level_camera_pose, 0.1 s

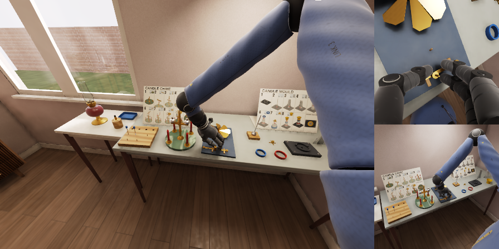R 170 524 543, 49 86 12, 73 -33 -59, 14, tips 0 -19 177, 15 17 178, -15 17 178. Base. Head -7 34. Camera 1375, 0 57 82, 100 0 0
R542631386549586512573467441014t500500500i500500500m500500500 B500500500 E500500

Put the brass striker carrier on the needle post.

R543631386549586512573467441014t500502500i500498500m500499500
